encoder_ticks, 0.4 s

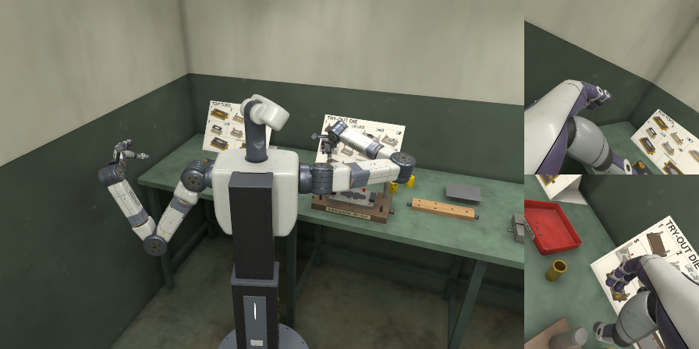R joints 76 68 -70 116 60 -65 38, 566 -281 188, 13 -3 -99, 97 22 12, 53, tips 15 14 124, 24 82 126, 6 81 126, -10 40 65, -21 39 59. L joints -5 29 95 131 90 -88 49, 269 519 355, 84 -49 -23, -54 -79 -28, 96, tips 15 12 123, 21 -106 124, 4 -106 125, -13 -107 122, -28 -104 102. Torso joints 699. Base. Camera -1170 -144 1075, 86 9 -50, 9 -100 -3
2915,2819,1254,3368,2735,1313,2478,53,15,14,124,24,82,126,6,81,126,-10,40,65,-21,39,59,1989,2382,3126,3534,3071,1046,2604,96,15,12,123,21,-106,124,4,-106,125,-13,-107,122,-28,-104,102,699,0,0,2048

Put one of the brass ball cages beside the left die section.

2899,2702,1267,3309,2652,1258,2717,54,15,12,124,24,82,126,6,81,125,-10,40,65,-21,39,59,1989,2381,3126,3534,3072,1046,2604,96,15,12,123,21,-106,124,4,-106,125,-13,-107,122,-28,-104,102,699,0,0,2048
